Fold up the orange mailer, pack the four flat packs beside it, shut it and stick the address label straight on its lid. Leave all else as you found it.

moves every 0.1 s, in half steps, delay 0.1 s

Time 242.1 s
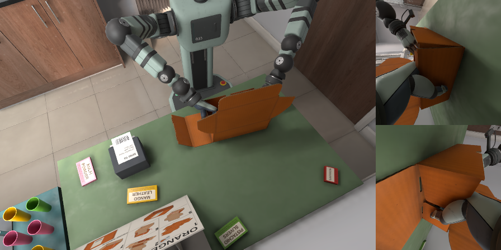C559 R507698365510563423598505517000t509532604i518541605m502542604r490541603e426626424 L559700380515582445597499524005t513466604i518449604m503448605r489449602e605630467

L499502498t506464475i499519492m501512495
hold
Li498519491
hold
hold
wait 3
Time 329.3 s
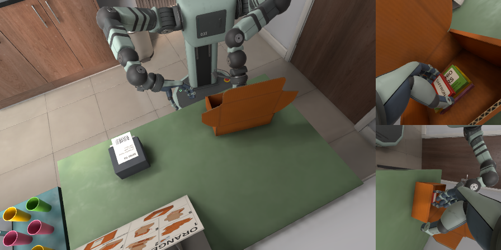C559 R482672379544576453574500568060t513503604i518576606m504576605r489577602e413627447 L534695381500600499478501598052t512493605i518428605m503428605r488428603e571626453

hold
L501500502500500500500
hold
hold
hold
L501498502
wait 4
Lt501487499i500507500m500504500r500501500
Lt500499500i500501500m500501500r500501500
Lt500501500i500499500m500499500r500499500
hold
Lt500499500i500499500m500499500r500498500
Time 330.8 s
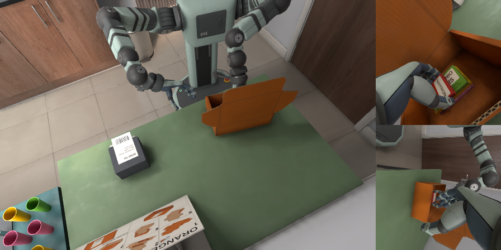C559 R482672379544576453574500568060t513503604i518576606m504576605r489577602e412627447 L534695381500600499478501598056t512495604i518427605m503427606r488427603e571626453

Lt500501500i500499500m500499500r500498500
Lt500504500i500495500m500495500r500495500
Lt500508500i500493500m500493500r500493500
Lt500506500i500495500m500495500r501495500
Lt500503500r501497499
L501480506
L502440513t500499500
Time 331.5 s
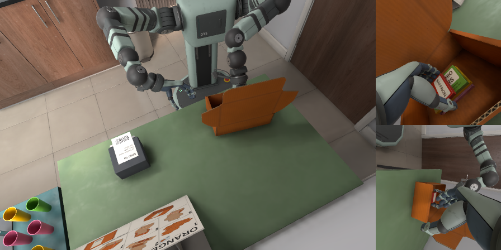C559 R482672379544576453574500568060t513503604i518576606m504576605r489577602e412627447 L534695381500600499478501598069t512502604i518420605m503421606r489420603e571626453

R502498504 L501410515498506496500t500497500i500503500m500503500r500502500
L503402516493516490500t500495500i500505500m500504500r500505500
L509416514488524484500t500495500m500505500r500506500
L511434510487528482500t500495500i500505500m500505500r500505500
L512450506484528481500t500495500i500505500m500505500r500505500
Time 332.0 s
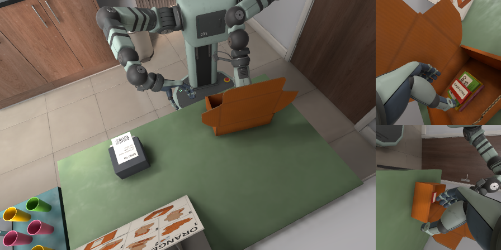C559 R482672379544576453574500568060t513503604i518576606m504576605r489577602e412627447 L535674384507600494489507599061t512498605i518424605m503424606r489424602e572615461

L512456506484528481500t500495500i500505500m500505500r500505500
L512460506484530481500t500496500i500505500m500505500r500505500e527490520
L513460505484530481500t500496500i500505500m500505500r500505500e531492518
L514462507484528481500t500496500i500505500m500505500r500505500
L512462507484528481500t500496500i500505500m500505500r500505500
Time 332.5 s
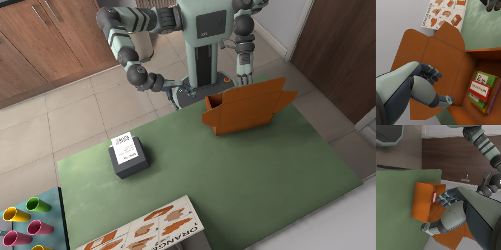C559 R482672379544576453574500568060t513503604i518576606m504576605r489577602e413627447 L538662384521595476519520596048t512492605i518431605m503431606r489431602e579610468

L512462507484530481500t500496500i500505500m500506500r500505500
L513462505486530480500t500496500i500505500m500506500r500505500
L513462505484528481500t500496500i500505500m500506500r500505500
L514462507484528481500t500496500i500505500m500506500r500505500
L514462507484530481500t500495500i500505500m500506500r500505500
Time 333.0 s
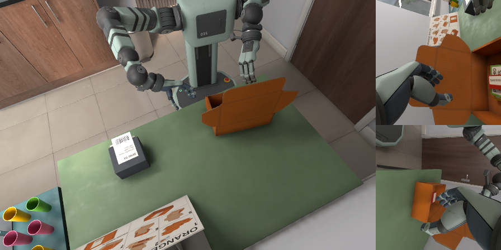C559 R482672379544576453574500568060t513503604i518576606m504576605r489577602e412627447 L541652384528585456549527583034t512486605i518439605m503440606r489439602e587608475

L514462507485530483500t500495500i500505500m500506500r500505500
L514462507484530481500t500495500i500505500m500506500r500505500
L516462506486528480500t500495500i500505500m500506500r500505500
R508500503 L516462506486528480500t500495500i500505500m500506500r500505500
R520504504 L513462505484530481500t500495500i500505500m500506500r500505500e533516513
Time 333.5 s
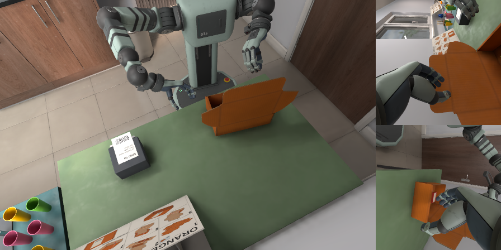C559 R482672379544576453574500568060t513503604i518576606m504576605r489577602e412627447 L545641385528572437574526562019t513479605i518446605m503449606r489446602e596608482

R531508505 L514464502484530481500t500495500i500506500m500506500r500505500
R533510504 L515466499484530481500t500495500i500506500m500506500r500505500
R533510504 L511466495484530481500t500494500i500506500m500504499r500505500
R533510504 L507468486484528481500t500494500i500506500r500505500
R533510504 L500476467484528481500t500494500r500505500
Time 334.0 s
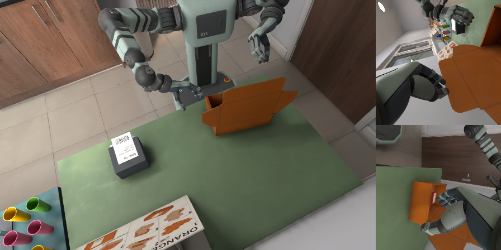C559 R489675379544577453574500568060t513503604i518576606m504576605r489577602e415628445 L548631383519558421592518535004t513472605i518454606m503457606r489453602e603611486

R531510505 L491486444484530481500t500494500r500503500
R531510505 L483492424484530481500t500494500
R531510505 L476496407484528481500t500494498i500503499m500502500
R526506503 L477500420488524484500t500496498i500502499m500501500
R512502503 L486500462t501497499i500501500
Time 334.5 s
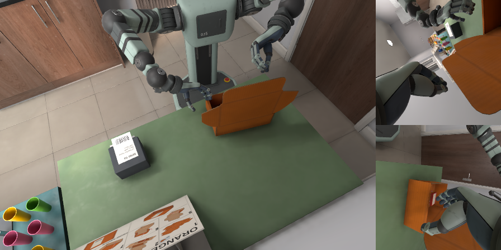C559 R498678380544577453574500568060t513503604i518576606m504576605r489577602e419628441 L544627365505543410600503506000t512466605i518458605m503458605r489458602e595615473

Lt501496499i500502500
Lt501495499
L503498505498500501500
Li499503499
hold
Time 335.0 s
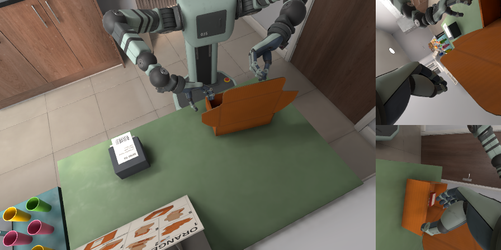C559 R500678380544576453574500568060t513503604i518576606m504576605r489577602e419628441 L542627361501541409600500501000t512465605i518458605m503459605r489458602e592616469

L501498502
Li500503499
Lt501497499
hold
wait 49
R500518500 L501508502
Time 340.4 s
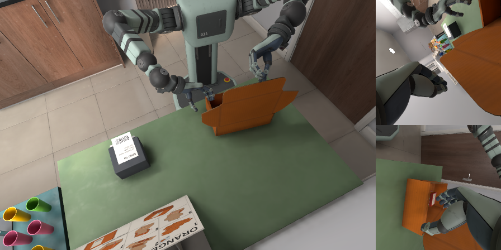C559 R500678380544577453574500568060t513503604i518576606m504576605r489577602e420628441 L542627360501541409600500501000t512466605i518458606m503459605r489458602e592616468

R499536498 L502518499
R500534500 L503522496500498500500
R503518501 L501520502
R502514504 L496514524494500501500
R501516502 L493512545485500501500e543504526
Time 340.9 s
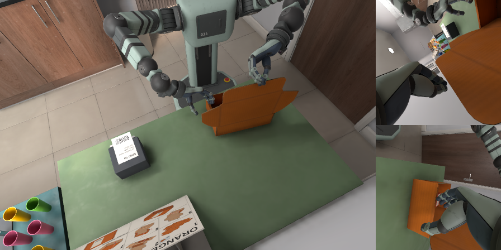C559 R500684380545576453573499568060t513503604i516576605m504576605r489577602e420630439 L542631360502541409600500502000t512466605i518458606m503459605r489458602e593617468

R503516501 L491510555478500500500e552508535
R503514501500500504500i502499500 L491514555471500500500
Ri503499500 L490520553469500499500
R502512499i504499500 L489524552466500498500
Ri505499501 L490532549468500498500t501496499
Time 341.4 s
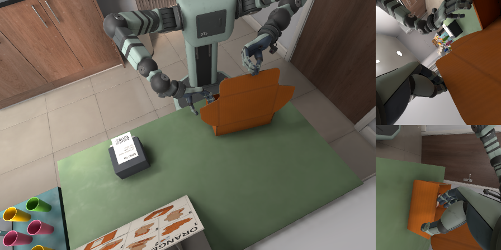C559 R500684380545576453573499568060t513503604i514576605m503576605r489577602e420630439 L539633373502519402600500502000t512466605i518458605m503459605r489458602e606619477

L492542544471500499500
Ri506499501 L494550538479500499500
Ri505499501 L497560530491500500500
L500570518
Ri505500501 L501576502507498497500e510530484
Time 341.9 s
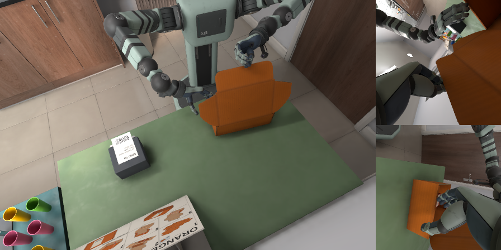C559 R500684380545576452573499568060t513503604i516575605m503576605r489577602e420630439 L536640387501494400600501501000t512466605i518459605m503459605r489458602e613626480

Ri506500501 L502566490516500497500
L504554494522502500500t501497499i500502499
Ri506499500 L514526529522506500500t500505500i500494501m500492501r499492501
R500510500i506499500 L532504562521514497500t500520501i502478502m499481502r499479502
R500484500499500503500 L557502564520520495500t500530500i502468500m500468500r500471500
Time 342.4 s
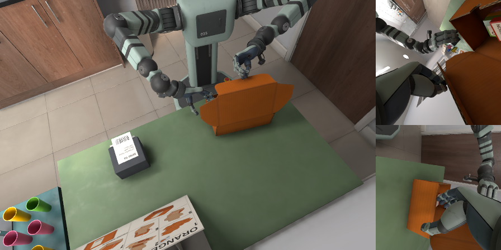C559 R500684379545576453573498568060t513503604i516577605m503576605r489577602e420630439 L537654390499508400600500499000t512466605i518456606m503458605r489457602e616629480

R498456496496498500500i506498500 L577514545522526494500t500527500i500475499
R493444486488494493500i503498500 L586524527523528493500i499479496m501482498
R486450476484490485500i497500500 L591528519523528493500t502509499i498491498m501493499r501492499
R481462469483488484500i496501500 L592526507522528494500i499497499
R481470469482488482500i496501500 L590522493520528495500t501501499i499502500
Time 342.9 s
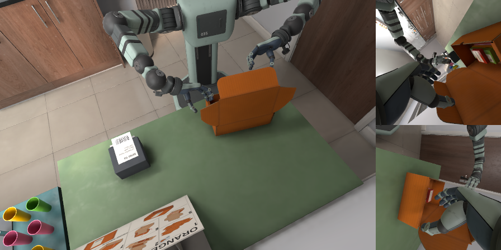C559 R499674376551570450570499571059t513503604i522575605m503576605r489577602e419629440 L556659401478528407597498476060t512496605i518422605m503425605r489427602e628635499

R483470468482488482500i498500500 L581514466517524494500i500503501
R481472469482488482500 L572506441515520495500
R481472469482488480500i499500500 L563502428513516496500
R484476470484490481500 L556500431509512496500
R490484483490494489500 L531498459505508497500
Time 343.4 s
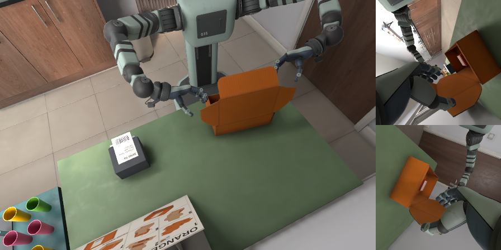C559 R495666367568551448561500579060t513503604i518576605m503576605r489577602e418636437 L577663390460543419590500456060t513497604i518424605m504425605r490424602e624636488

L510498489
hold
hold
hold
hold
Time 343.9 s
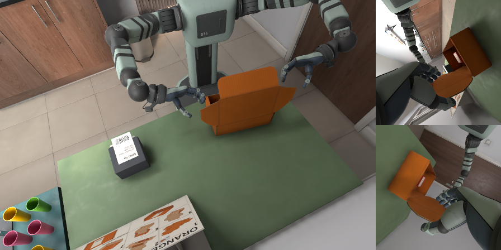C559 R493663365572545447559500581060t513503604i517576605m503576605r489577602e418639436 L581663385458546422588500453060t513497604i518424606m504425605r490424602e621638481

L500500500
R498500501 L500502500
L500502500
hold
hold
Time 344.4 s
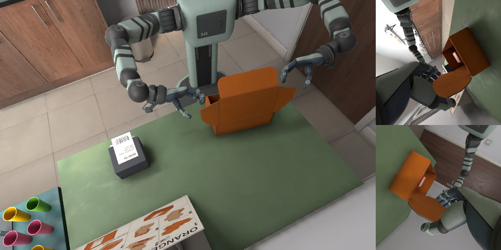C559 R493664364572545448559500581060t513503604i517576605m503576605r489577602e418639435 L581664385458546422588500453060t513497604i518424606m504425605r490424602e621638481

hold
R515510495496500500500 L489508487496500500500
R531520485493500499500 L479520470493500499500
R538526477493500499500 L476526463492500497500
R538526477492502497500 L476524463492500497500
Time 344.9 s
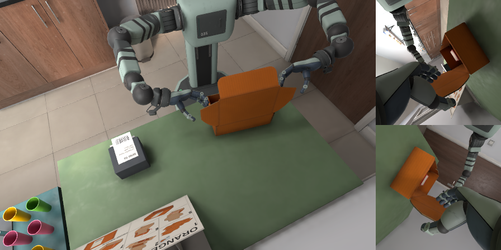C559 R498667362572543446559502581060t513503604i517576605m503576605r489577602e420640433 L579667380458543420588498453060t513497604i518424606m504425605r490424602e620639478

R536522483490502498500 L476522467490500498500
R532520484491500500500t500502500i500499500m500498500r500499500 L477522471493500499500t500496500i500501500m500502500r500502500
R520512491t500505500i500495500m500495500r500495500 L488512484496500500500t500493500i500504500m500505500r500505500
R504504500t500505500
Rt500505500i500495500m500495500r500499500 Lt500494500i500504500m500505500r500505500
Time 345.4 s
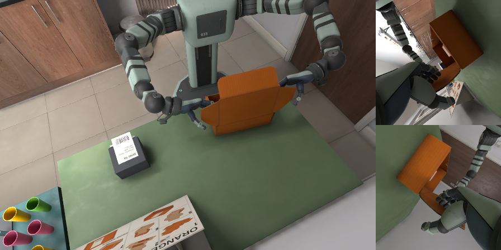C559 R506672357572540444559506580055t513506604i517573605m503573605r489575602e427643429 L574672372459539418588494453053t513493604i518427606m504427605r490427602e616643470

R496498506499502498500t500505500i500495500m500495500r500502500 L499496507t500495500i500505500m500505500r500505500
R497500508501510497500t500505500i500495500m500495500 L497500508500492500500t499496500m500505500r500505500
R500500513502518499500t500505500i500495500m500495500 L494500512500484500500t499496500i500505500m500505500r500505500
R501498517503520501500i500495500m500501500e476486518 L493498514501480502500i500505500m500504500r500504500
R501498517502520499500t500504500i500495500m500502500 L492498515503478501500t500497500i500505500m500505500r500505500
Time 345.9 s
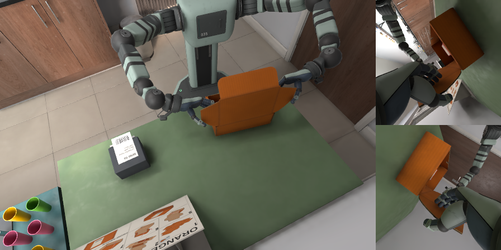C559 R505672358567540437566505575041t513513604i517566605m504566605r489576602e424641431 L573672374465539415591494460040t512486604i518433606m504435605r490434602e617641473

R502498514502522499500i500495500 L493500512504478500500t500496500i500505500m500504500
R502498514503522501500t500499500i500499500m500499500 L492498511503478501500t501498500i500502500m500501500r500502500
R502498514505522502500t500504500i500498500m500497500r500499500 L492500511503476501500t501490499i500505499m500501499r500502500e509494520
R505498515504522500500t500511498i500496499m500495499 L490500511504476503500t501483497i500508498m500503499r500503499
R507498514502522499500t501518497i500492498m500495499r500498500 L490498511504478503500t501481496i500509498
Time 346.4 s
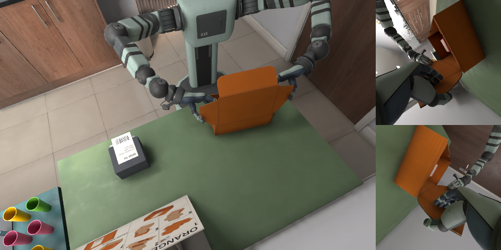C559 R505672361553542426580504560038t513513605i517561605m504567605r489575602e418637436 L572672376484542411598496481032t513484604i518440605m504439605r490437602e620637480

R508498516502522499500t501520496i500492498m500495499r500497500 L485498511501478502500t501481495i500508498m500505499
R510498517501522497500t501518496i500492498m500494499 L483498510499478503500i500506499m500505499
R510498515499522498500t500513497i500494499m500492499r500497500 L486500509499478503500t501489497i500505499m500505499r500502500
R511498513499524498500i500495499m500491498r500497500 L486500509499478503500i500504500m500505500
R511498513501524497500i500494499m500492498 L485500510499478503500t500494499i500504500
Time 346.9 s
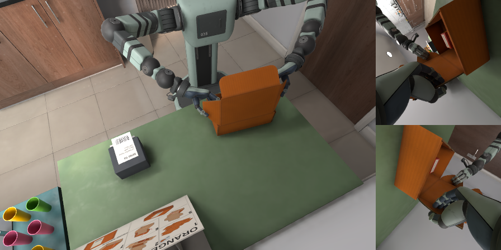C559 R506673364537542417591502541013t515530602i517551603m504560604r489572602e415635440 L570672378502542409600498502006t514466600i518450603m504444604r490440601e621634484

R511498513501522497500t499507499i500494499m500493499r500497500 L484500508501476502500t501493498i500504499m500505499r500501500
R511496513499524498500t499507498r500497500 L483500506501476502500t501491498i500504499m500505499r500501500
R512496512499524498500t499508498i500496499 L481500507499476503500t501490497i499504499m500505499
R515498513501524497500t500509497i500495498m500496499r500497500 L480500505499476503500r500501500
R518498514501526497500i500494498r500497500e524486491 L478500504499476503500t502489496i500505499m500505499
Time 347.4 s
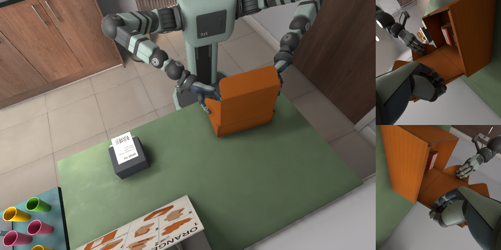C559 R508673367518542411598500520005t514532602i518547603m504553604r490568602e417631441 L567673380522542412597500524003t513466602i517453603m504448604r490442601e620631484

R517496512499524498500 L478500504499476503500r500501500
R516496510499520498500t500509497r500497499 L479500501499480503500t503489495i500506498
R518496509501514497500i499494498m500499500r500497499 L479500501501486502500t502488495m500504499r500501500
R519498507501512497500 L479500499501490502500i499507497
R516498506500510500500t500509497m500499501r500498500 L482502500501490502500r500501500e481494478
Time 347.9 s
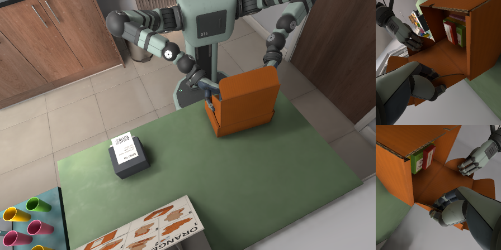C559 R512673369502542409600498502002t514533602i518546603m504550603r490563601e423627439 L563672380537542417591502541000t513464601i517453604m504451604r490443601e614626480

R509502514501502497500i500493498 L486506509502496504500
R500508522504496494500t500509497m500498500 L488512521501504506500t503488495r500501500
R496512524499494494500t500509497i500492497r500498500 L489516523495508504500i500508497
R497514521493494495500t500510496i499491496m500498499 L494518520492506502500
R496518520490496494500 L495522518490506503500r500501500
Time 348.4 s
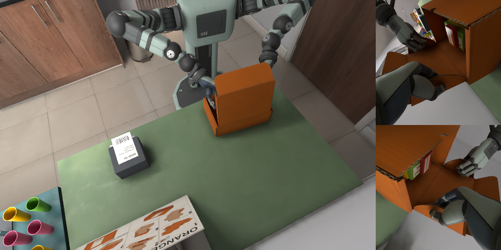C559 R513675373504541409600494501000t514534602i518545604m504549603r490561601e424627438 L560674384536541416591506541000t513464601i517453604m503451604r490444601e614627479

R495520518488496494500r500499500 L495524518489506501500
R497520517489494496500i499491496m500499500r500499500 L496526515490506498500
R497520517490494498500 L496528515490506498500r500501500
R496522515490496498500r500499500 L497528512489506501500
R497522512489496496500i500490496r500499500 L497528512489506501500
